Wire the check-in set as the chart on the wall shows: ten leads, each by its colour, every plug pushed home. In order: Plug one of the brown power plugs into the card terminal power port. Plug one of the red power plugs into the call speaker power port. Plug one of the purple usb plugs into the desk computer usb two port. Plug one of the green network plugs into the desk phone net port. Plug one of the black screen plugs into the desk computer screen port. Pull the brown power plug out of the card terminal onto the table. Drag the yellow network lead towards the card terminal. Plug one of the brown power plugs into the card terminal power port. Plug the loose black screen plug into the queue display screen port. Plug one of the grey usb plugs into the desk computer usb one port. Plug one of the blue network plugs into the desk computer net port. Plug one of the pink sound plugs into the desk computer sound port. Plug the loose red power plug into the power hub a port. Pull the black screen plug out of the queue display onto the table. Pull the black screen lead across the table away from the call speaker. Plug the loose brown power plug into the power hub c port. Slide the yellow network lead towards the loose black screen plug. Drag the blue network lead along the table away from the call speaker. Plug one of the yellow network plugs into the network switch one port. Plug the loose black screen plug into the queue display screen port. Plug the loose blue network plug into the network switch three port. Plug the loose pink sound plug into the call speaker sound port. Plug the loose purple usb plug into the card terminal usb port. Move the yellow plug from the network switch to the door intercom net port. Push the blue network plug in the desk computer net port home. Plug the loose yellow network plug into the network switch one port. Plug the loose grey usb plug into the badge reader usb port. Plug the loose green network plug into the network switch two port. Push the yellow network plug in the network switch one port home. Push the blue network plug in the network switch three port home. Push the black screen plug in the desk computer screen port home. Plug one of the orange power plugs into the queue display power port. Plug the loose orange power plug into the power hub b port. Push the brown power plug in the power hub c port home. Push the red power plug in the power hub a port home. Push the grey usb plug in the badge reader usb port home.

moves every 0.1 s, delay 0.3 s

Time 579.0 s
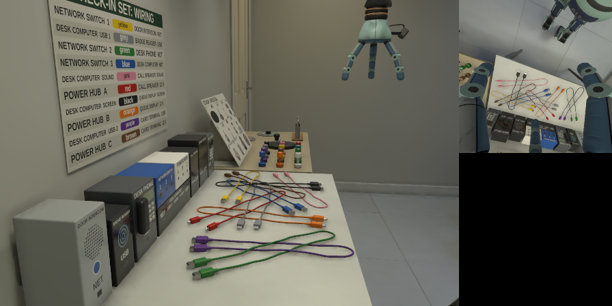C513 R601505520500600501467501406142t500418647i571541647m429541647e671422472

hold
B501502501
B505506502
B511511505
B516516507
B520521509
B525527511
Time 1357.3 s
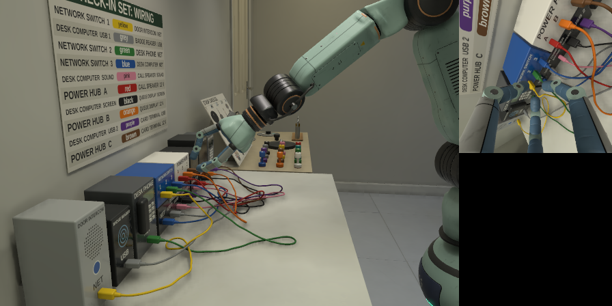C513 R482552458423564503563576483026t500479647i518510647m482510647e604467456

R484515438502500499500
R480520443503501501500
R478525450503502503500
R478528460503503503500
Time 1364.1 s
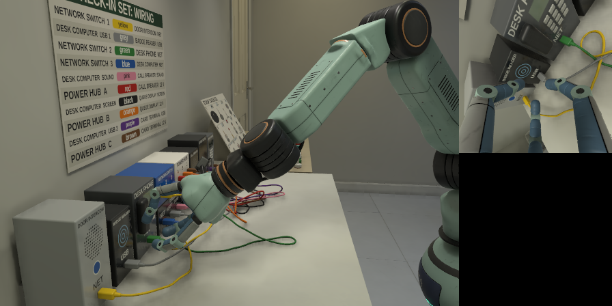C513 R471565404422561514560579488048t500468647i527516647m472516647e582481435

R547472502t500476500i521512500m479512500
R540478503t500467500i529517500m471517500
R530484502t500467499i530518499m470518499
R515492501t500478499m479512499
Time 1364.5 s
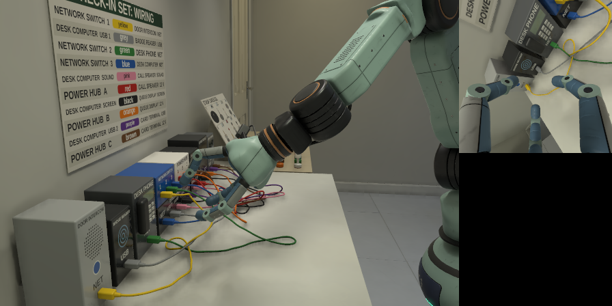C513 R491551404422561514560579488079t500451647i541523647m459523647e599470443

R505498500i510506499
hold
hold
hold
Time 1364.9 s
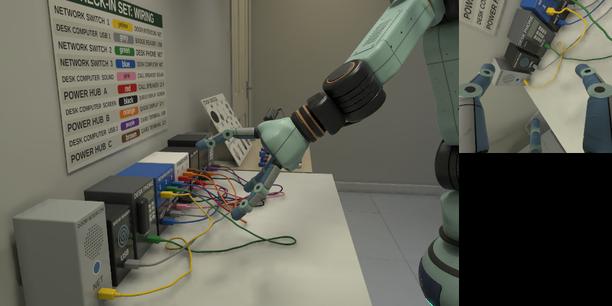C513 R499547405422561514560579488142t500418647i570541646m429541647e605467447

hold
hold
hold
hold
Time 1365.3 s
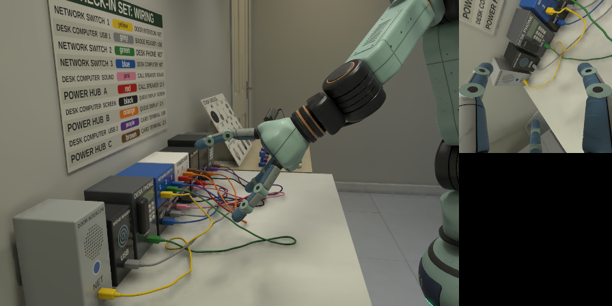C513 R499547405423562514560579488142t500418646i571541647m429541647e605467447

hold
hold
hold
hold
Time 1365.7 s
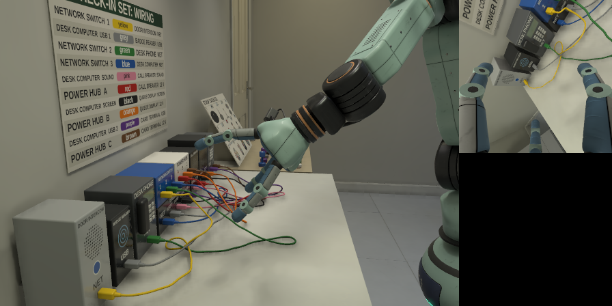C513 R499547405423562514560579488142t500418647i571541647m429541647e605467447

hold
hold
hold
hold
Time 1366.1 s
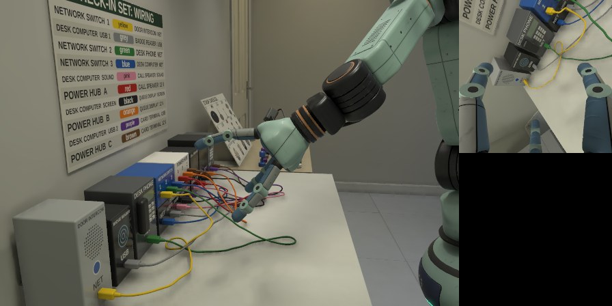C513 R499547405423562514560579488142t500418647i571541647m429541647e605467447

done
